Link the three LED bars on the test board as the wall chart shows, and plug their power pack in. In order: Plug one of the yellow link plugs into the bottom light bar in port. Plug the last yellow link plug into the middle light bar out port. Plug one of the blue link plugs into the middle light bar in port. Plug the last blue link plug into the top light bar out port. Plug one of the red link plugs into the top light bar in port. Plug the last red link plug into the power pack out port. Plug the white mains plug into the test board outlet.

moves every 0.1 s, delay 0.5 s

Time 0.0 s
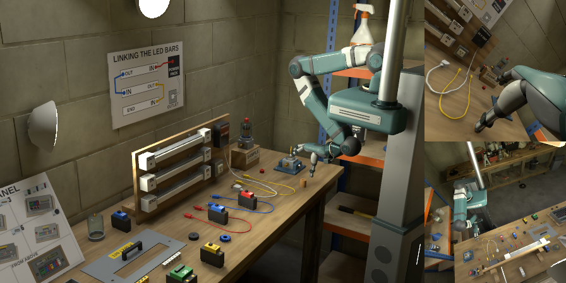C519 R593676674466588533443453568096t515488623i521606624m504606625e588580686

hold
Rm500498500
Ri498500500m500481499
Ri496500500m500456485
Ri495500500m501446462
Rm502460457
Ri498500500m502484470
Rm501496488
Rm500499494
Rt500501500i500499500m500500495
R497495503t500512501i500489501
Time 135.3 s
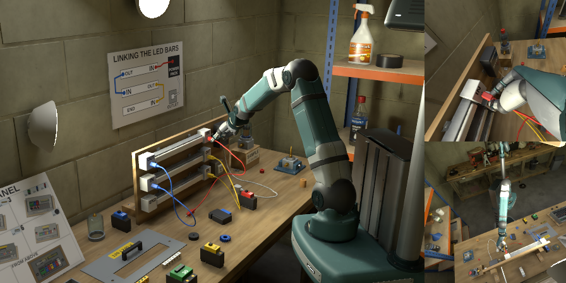C519 R504647667424561521552538577000t508535623i516557625m506544566e563563562

R498501505t508518494m500500499
R498501505t509519494i504480492
R497501505t509521493i504480491
R496501506
R495501507t509522493i504479491
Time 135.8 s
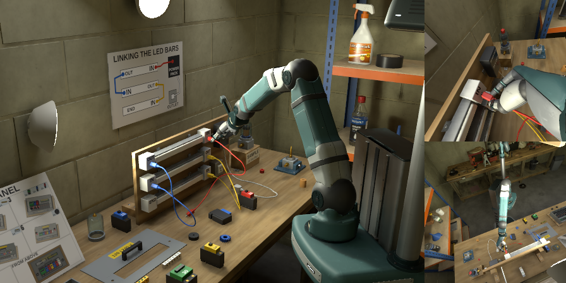C519 R504647667424561521552538577000t508535623i516557625m506545564e563563562

R494500507
R492500506
hold
R492501505
hold
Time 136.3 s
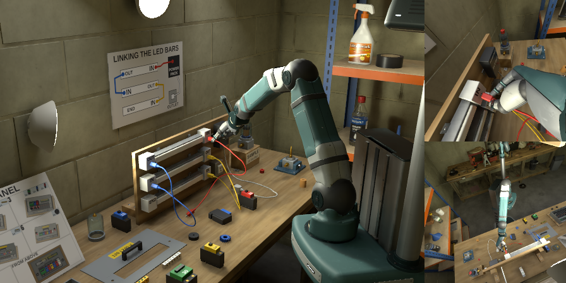C519 R504647668424561521552538577000t507535623i516555625m507545563e563564562

hold
hold
R492501505
R490501506t512526490i505474488
R490501506t513527489i505473487
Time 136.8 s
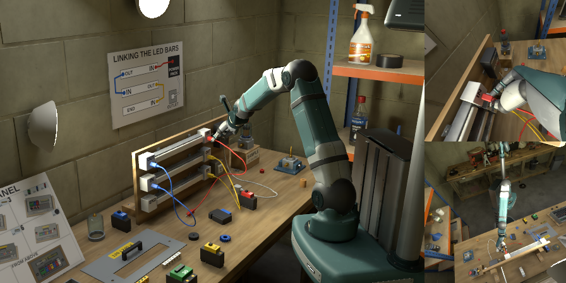C519 R504646669424561521552538577000t505536623i516555625m507545563e562564563

Rt513527489
Rm500501499
Ri505472486
hold
hold
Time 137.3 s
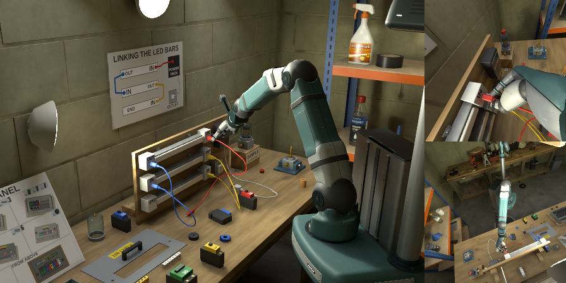C519 R504646669424561521552538577000t504537623i516555625m507545563e562564563

R494501502t513523491i504476488m500499501
R497500500500500500500t512509497i501491495m500500502
R497500500t510492501i499509499m500497507
R497500501t509486502i499515500m500499510
Rt510484503i499515501
R500500501t506489501
Rt502497500i499502500m500500502
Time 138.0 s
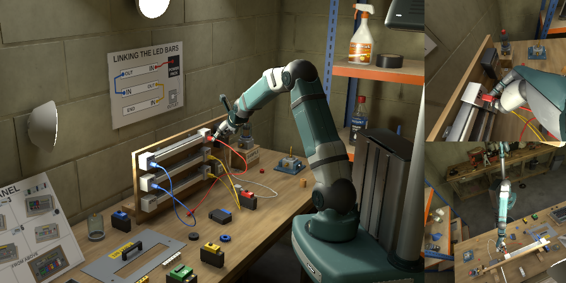C519 R504646669424561521552538576000t505537622i517556625m507545563e562564563

R501500500i500499500
R501499500500500500500t499499500i500501500
R507492498500501500500
R515483494500502500500
R520476486500502500500
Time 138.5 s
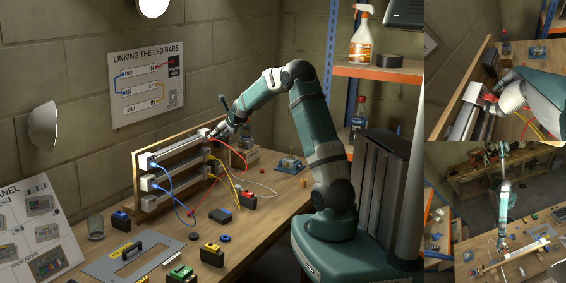C519 R503646669424561521552538576022t516521624i515572626m507544573e562564563

R517474477
R501486462500496499500
R484502451501491497500
R476518451502484493500
R475528458504479488500
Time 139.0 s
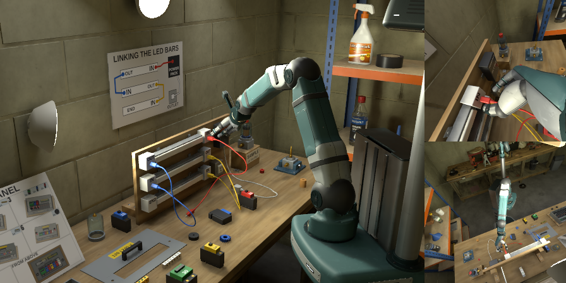C519 R507641668424561523554538575023t515520624i515573626m507544574e564562560

R477533467506476485500
R478534473507476485500
R480533476507476485500
R482534478507476485500
R483533479508476486500
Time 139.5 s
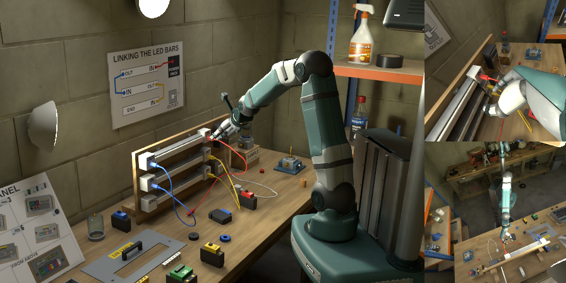C519 R504641646426566513543532584023t515520624i515573626m507544574e569555546

R482534479508476486500
R483535478508476486500
R483537479508477487500
R485539483506482490500
R488540487505487493500
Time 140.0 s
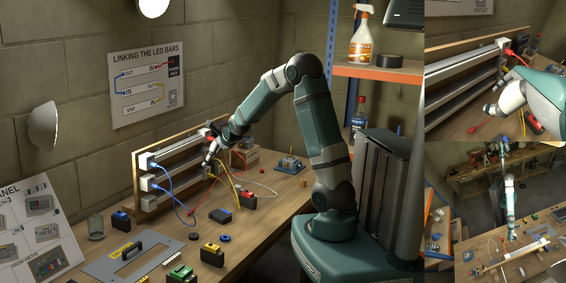C519 R495660632446584494509512599023t515520624i515573626m507544574e563557549

R492533492503492497500
R496524496501497499500
R498512498
R499504499500500500500
hold
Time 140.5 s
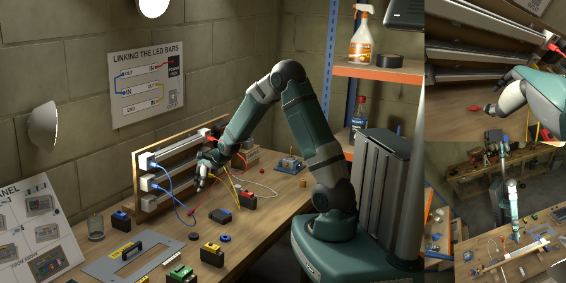C519 R488680622470595490472501596023t515520624i515573626m507544574e553563556

hold
hold
hold
hold
R498508500
R495517499500500501500
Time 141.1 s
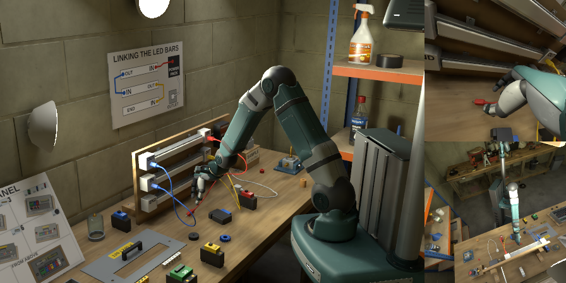C519 R486688621472596490467500594023t515520624i515573626m507544574e548568560

R494522499
R494522498499500501500
R495519498
R495516498
R497509499
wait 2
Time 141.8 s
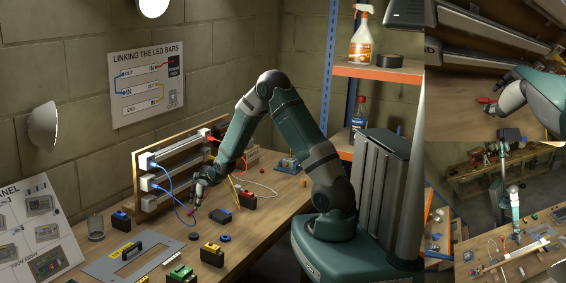C519 R485695620472595490467500594023t515520624i515573626m507544574e545572563

hold
hold
R500500500t500505500i500494500
hold
Rt500505500i500494500
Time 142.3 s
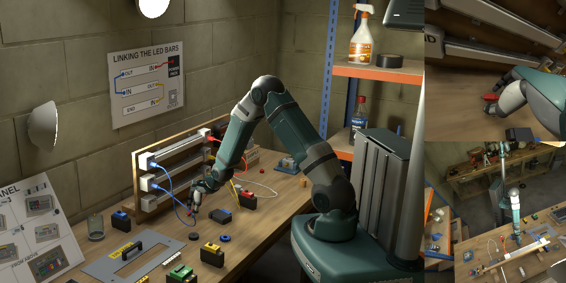C519 R483701620471595489467501594023t515520624i515573626m507544574e541576566

Rt500504500i500494500
Rt500504500i500494500
Rt500504500i500494500
Rt500504500i501494500
Rt500504500i501494500
Rt500504500i501494500
Rt500502500i500497500
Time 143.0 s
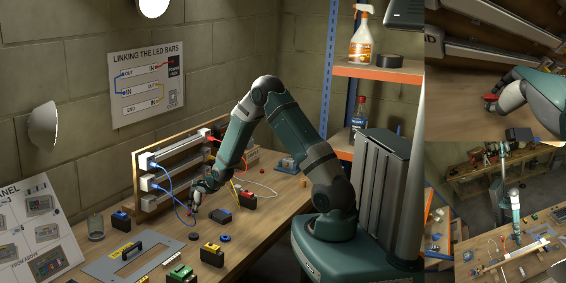C519 R483701620471595489467501594014t515526624i515566626m507544574e541576566

Rt500506498i501493497m500500499
Rt501512496i502487495m500500497
Rt501517494i503483493
Rm500500497
Ri503483493m500500497
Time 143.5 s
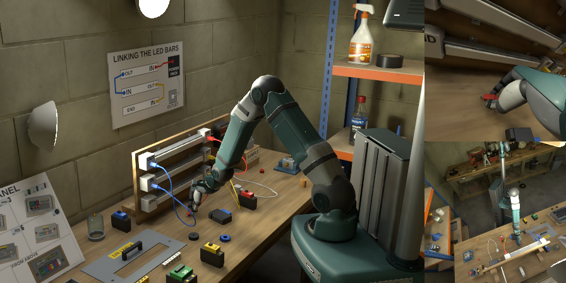C519 R483701620471595489467501594005t515531625i516558626m507544574e541576566

Rt501516495m500500497
Rm500500497
hold
Rm500500497
R501494500
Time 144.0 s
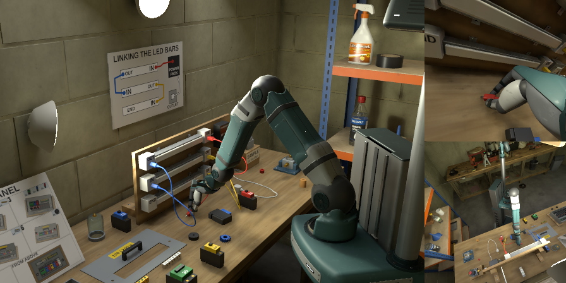C519 R483701620471595489467501594002t515533624i516556625m507544571e541576566

R502484500499502501500m500500497
R504471499498504503500
R505461499498506504500
R506451500497507504500m500501498
R507444501496508504500
R509440503496510505500
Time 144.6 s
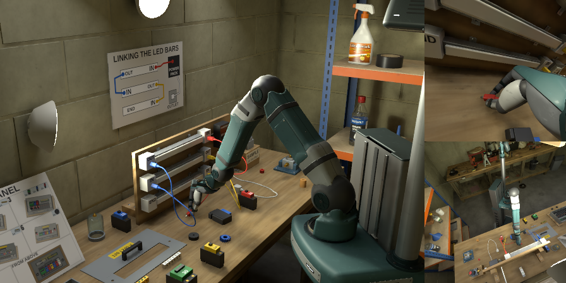C519 R483700620471595489467501594002t515532624i516556625m507544566e542575565

R510439506495511505500
R511440510495511505500
R513441514496512505500
R514441516496513506500
R514441517496513506500
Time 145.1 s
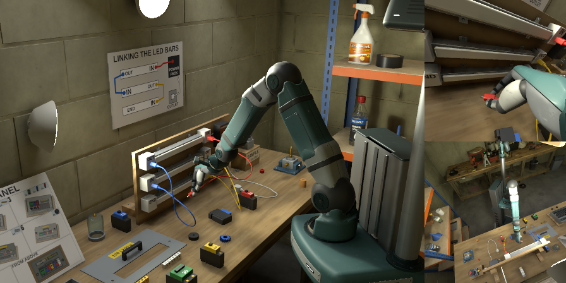C519 R485678620463592489477503597003t515532624i516556625m507545563e552563555

R516443520496514506500
R519447525496515506500
R523452530496516507500
R527458536496518507500
R532468541496519508500
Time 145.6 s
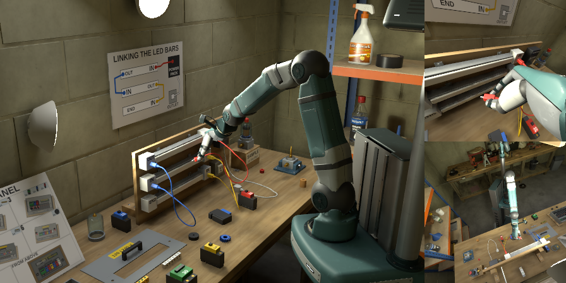C519 R491646625451587491498510599003t515533624i516556625m507545563e566554541

R535478546497519507500
R537488549497519507500
R537496551498518507500
R537506551498517507500
R537514549498516506500
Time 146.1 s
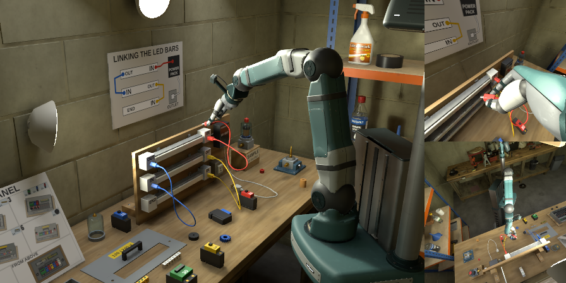C519 R501618639439580500524519595003t515533624i516556625m507545563e572552537

R534525545499515506500
R528537538500512505500
R520548528500509504500
R513554518500506503500
R508555511500504502500
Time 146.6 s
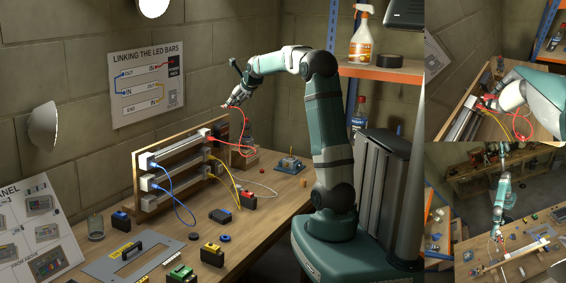C519 R519613665432572517551529581003t515533624i516556625m507545562e572556549

R504554508
R498549509
R489541513500499501500
R484528515
R484516514500498500500
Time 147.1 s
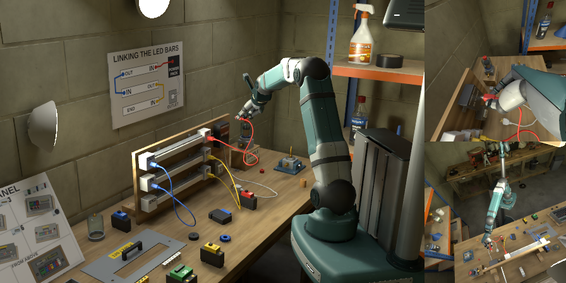C519 R531632683431566529563535569003t515533624i516556625m507545562e571563564

R488508509
hold
hold
hold
hold
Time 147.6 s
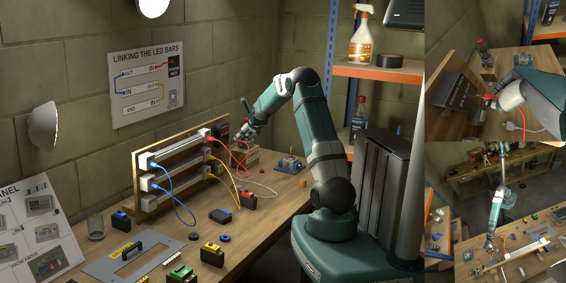C519 R528656689430565530563537568003t515533624i516556625m507545562e567572576

hold
hold
hold
Rt502517495
hold
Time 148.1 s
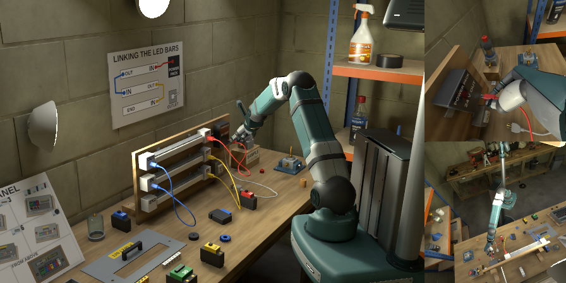C519 R525658691430565529562537569003t515533624i516556625m507545562e566575578

R498500501499500500500
R497500502
R496500503498500499500
R496499503498499499500
R495499504
R494500504499500500500
R493501504499500501500
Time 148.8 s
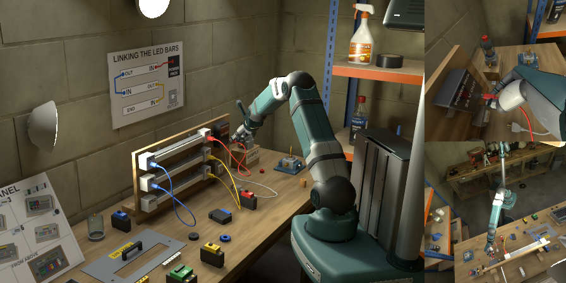C519 R524658692430566528563537569003t516533624i516556625m507545562e566575579

R493500504
hold
hold
R497500501
hold
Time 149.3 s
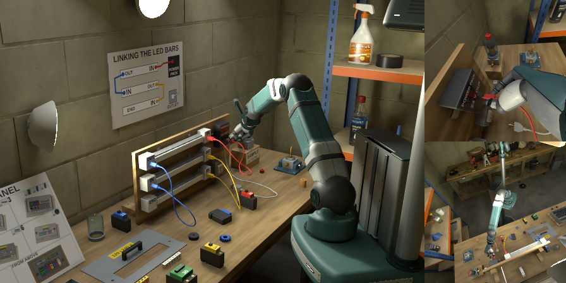C519 R522658694430567526562539568003t515533624i516556625m507545562e565577580

R497500501
hold
hold
R497500501500500500500
Rt504519493i504480492
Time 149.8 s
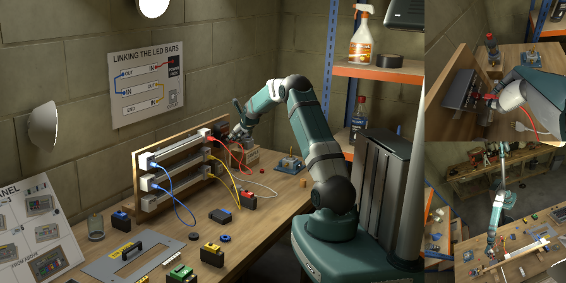C519 R521658694430567526562539568003t515533624i516556625m507545562e564578581

Rt504524491i504476489
R497500502t504524490i505475488
R496500502
R495499502i504474488
R494499503
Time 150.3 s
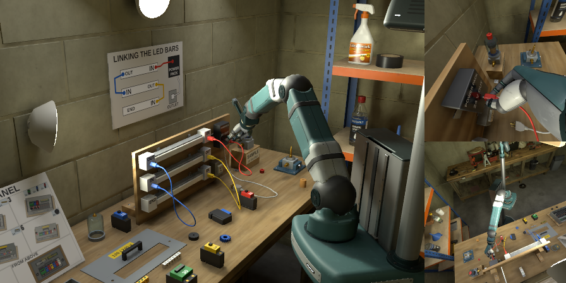C519 R521658694430567525562539568002t515533624i516556626m507545562e564578581

R493500504
R492500504500499500500
R491500504
hold
R493500502
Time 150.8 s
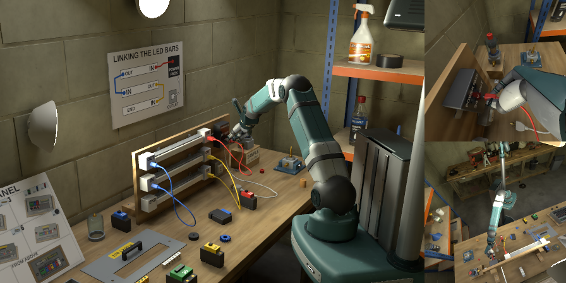C519 R520657694430567525562539568001t515535623i516557626m507545562e564578581

hold
Rt506522492
hold
hold
R496500502t503511496i502486495
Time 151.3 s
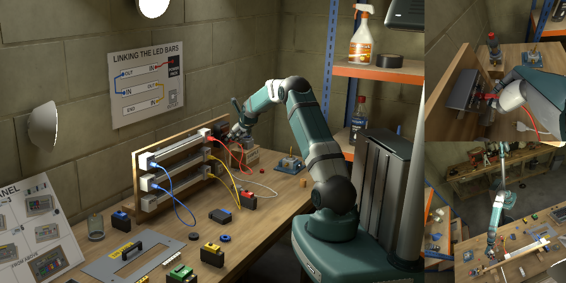C519 R519657695430567524562540568001t514535623i516557626m507545562e563580582

R497500501500500500500t499500500i500500501
R497500501t500498500i500502500
Rt500496500i500503499
R500501500t501489500i500511498m500500502
Rt501488500i500514498m500497504
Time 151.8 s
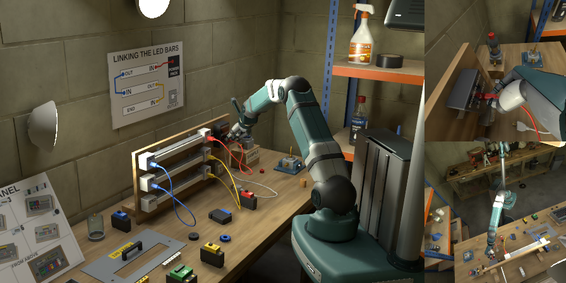C519 R519657695430567525562540568001t515535624i516557626m507545562e563580582

R501499500t501493501i500510500m500500505
Ri499503500m499500506
Ri499499500m499500506
Rm500500506
R504495498t500488500i500511500m500500502
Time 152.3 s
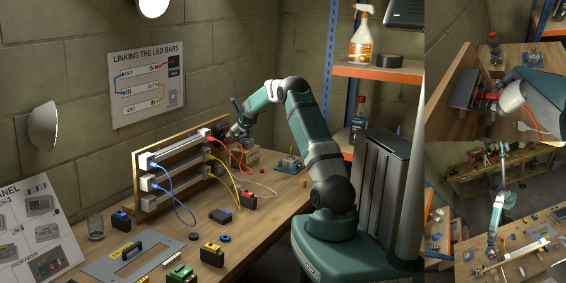C519 R519658695430567524562540568013t514527624i516566625m507545564e563580582

R510487496500501500500t500486500i500513500m500500502
R518477490500502500500
R525468483500502499500
R527467470501498496500
R523472455501493493500
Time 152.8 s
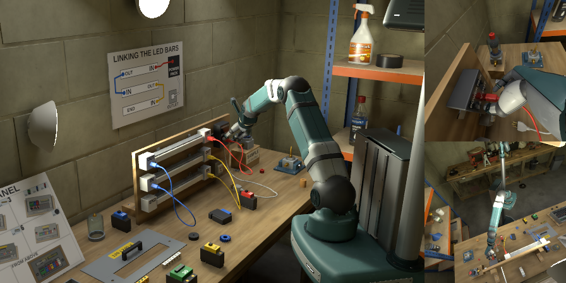C519 R519657695430567525562540568021t515522625i515573625m506543573e563580582

R517480444502488490500
R510487438502484487500
R501496439503479485500
R492503444503476484500
R485509449503474484500
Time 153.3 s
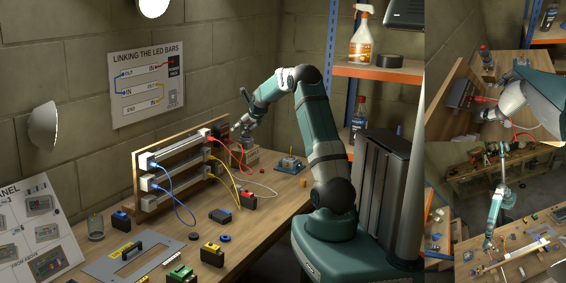C519 R530644685432569525563536569040t515509625i515585625m506543574e569569572

R481512454504474484500
R480514458504473485500
R479516461504474485500
R479518464505474486500
R479520466505474486500
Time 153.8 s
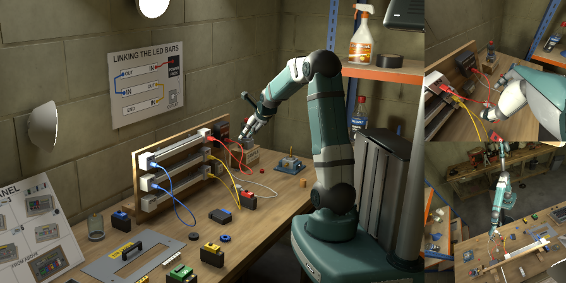C519 R533641654445583509543519589041t515509625i515585625m506543574e574555548

R481522469505474486500
R482525472506474487500
R483529477507475487500
R484533481507475487500
R485538484507476487500
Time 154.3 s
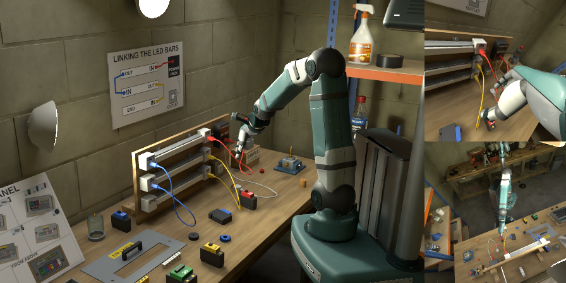C519 R524650633469595496499504600041t515509625i515585625m506543574e575552539

R487542487507476487500
R489544489506479489500
R491545492505484492500
R494541495503490495500
R497532497502495498500
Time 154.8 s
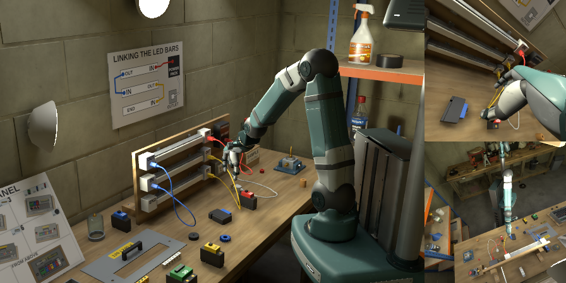C519 R517665621495600500454498589041t515509625i515585625m506543574e571553541

R499520498
R500508499500500500500
hold
hold
hold
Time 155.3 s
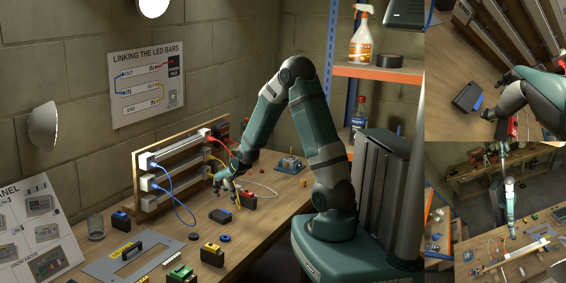C519 R513687617510599509430500571041t515509625i515585625m506543574e560560554

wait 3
R501507501
R501514501
R502517502500501500500
R502516502
R502516501500501500500
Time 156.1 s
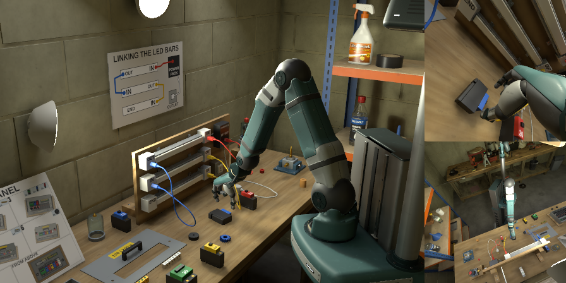C519 R513691617510599510429500571041t515509625i515585625m506543574e557563557

R502514501
R501509501
hold
hold
hold
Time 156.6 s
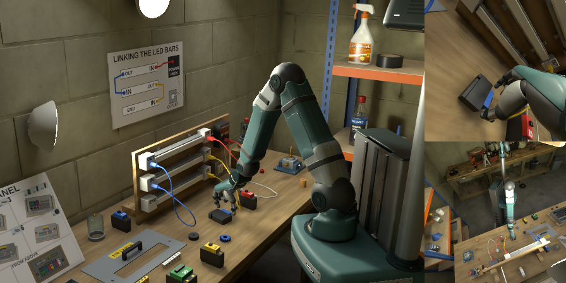C519 R514698618510599509430500571041t515509625i515585625m506543574e554566561

hold
Rt500505500i500494500
hold
Rt500505500i500494500
Rt500504500i500495500
Ri500495500
Rt500503500i500496500
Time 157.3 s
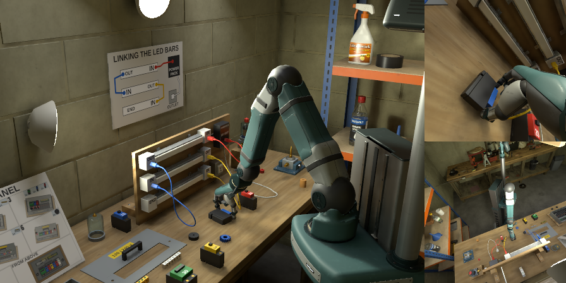C519 R515701618510599509430500572040t515509624i515585625m506543574e553568564

Rt500504500i500495500
Rt500504500
Rt501500500i501500500
Rt501504499i501496499m500500499
Rt501505499m500500497
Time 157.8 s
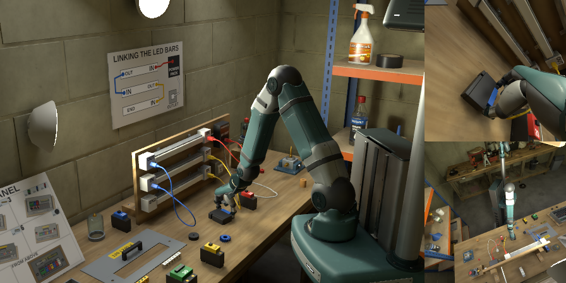C519 R515701618510599509430500572029t515515625i515575625m506543574e553568564

Rt500506499i500495499
Rm500500497
Rm500500497
Rt500505500m500500497
R500499500m500500497
R498495499500499500500
R496490497501497499500
R495487495502496499500
R495487495502496499500
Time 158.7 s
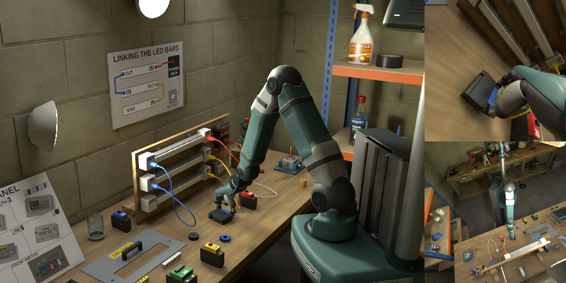C519 R515701618510599509430500572025t515518624i515573625m506543570e553568564

R495488494502495498500
R494490493502494498500
R494491493502494498500
R493492493502495498500
R493493493502495499500
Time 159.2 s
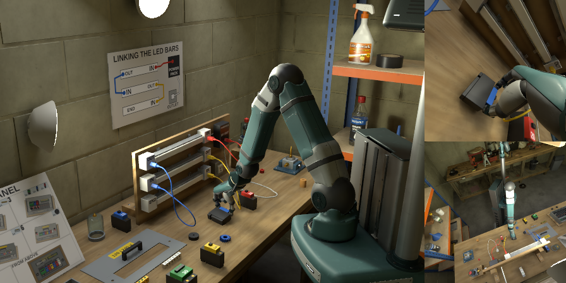C519 R513698617510599511428500569025t515518625i515573625m506543567e554566561

R493494492502494499500
R493494491502494498500
R494494491502494498500
R494495491502494499500
R494496492501495499500
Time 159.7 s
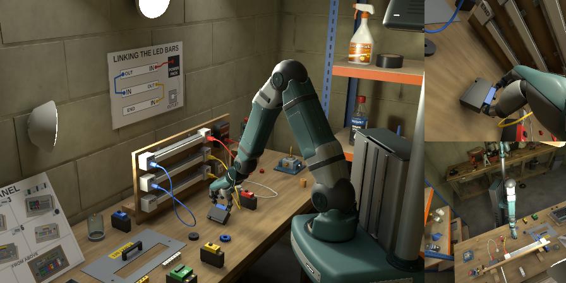C519 R511692614512598516421500562025t515518625i515573625m506543567e555563557

R496497495
R498499498500499500500
hold
hold
hold
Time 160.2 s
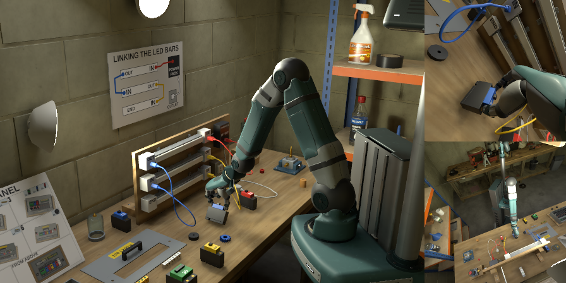C519 R507690610513597521415500553025t515518625i515573625m506543567e555561553

hold
hold
hold
R500500500501499500500
hold
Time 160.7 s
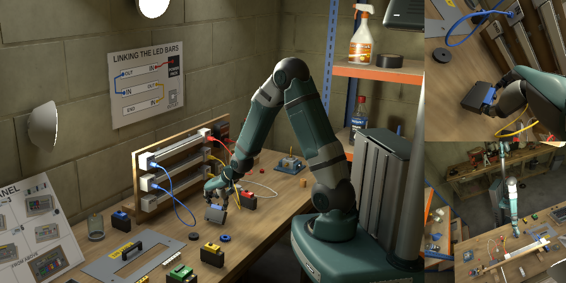C519 R506689609513597522414500551025t515518625i515573625m506543567e555561552

R500500500501499500500
R500500500501499499500
R501500500501499499500
R500500501501499499500
R500500501501499500500
R500500500501499500500
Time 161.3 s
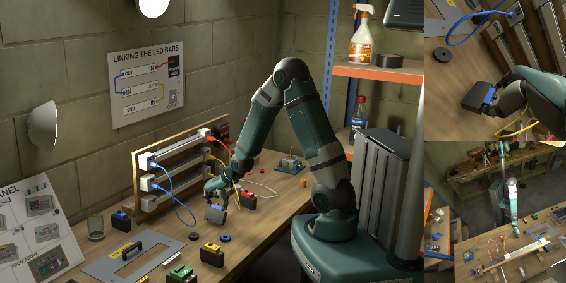C519 R506689609513596523413500550025t515518625i515573625m506543567e555561552

R501500500501499499500
R501500500501499499500
R500500500501499500500
R500500500501499500500
hold
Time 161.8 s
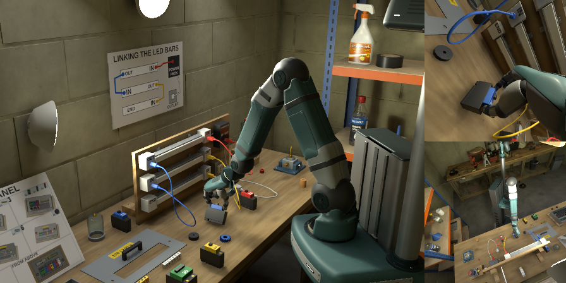C519 R506689609513596525412500548025t515518625i515573625m506543567e555561552

R500500500501499499500
hold
R500500500501499499500
R500500501501499499500
R501500501501499500500
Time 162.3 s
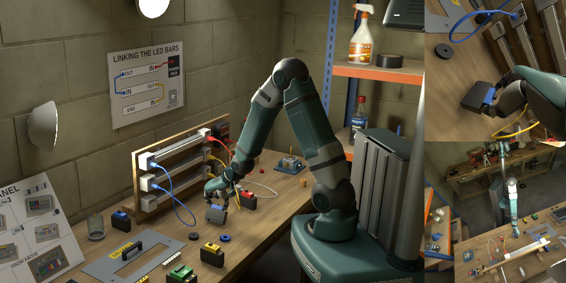C519 R507690609514595527411500546025t515518625i515573625m506543567e555561552

R501500500501499500500
hold
R500500500501499499500
hold
R500500501501499499500
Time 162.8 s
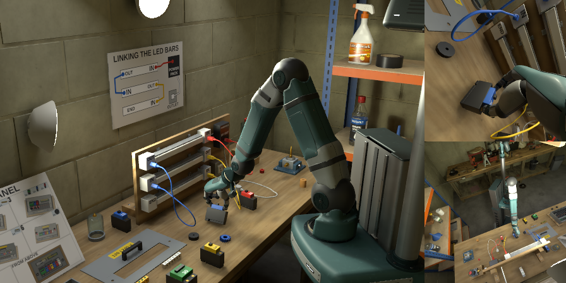C519 R507690610514595528411500545025t515518625i515573625m506543567e555561553

R500500500501499500500
R500500500501499500500
R500500500501499499500
R500500500501499499500
R500500500501499500500
